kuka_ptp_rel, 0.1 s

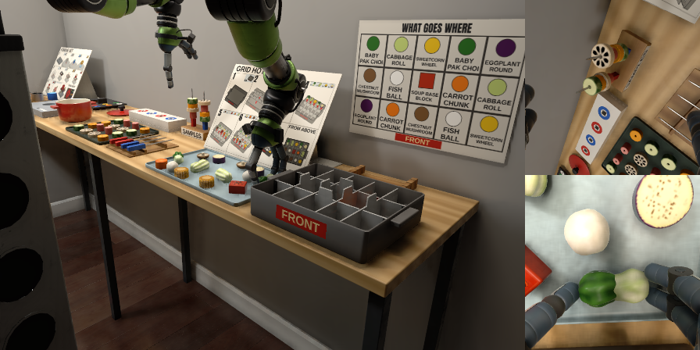R joints -9 25 38 14 -101 20, 492 -132 23, 0 0 -100, 97 -23 0, 55, tips 0 -37 145, 12 36 147, -12 36 147. L joints 6 30 70 -4 -108 -1, 705 294 252, 53 10 -84, -84 -5 -54, 126, tips 0 75 145, 12 -74 147, -12 -74 147. Torso joints 816. Base. Camera -323 -551 369, 83 44 -35, 47 -88 1

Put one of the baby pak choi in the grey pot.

R: PTP_REL {A1 0.00, A2 -0.74, A3 2.05, A4 0.06, A5 -1.27, A6 0.33}
R: GRIP(39.8)
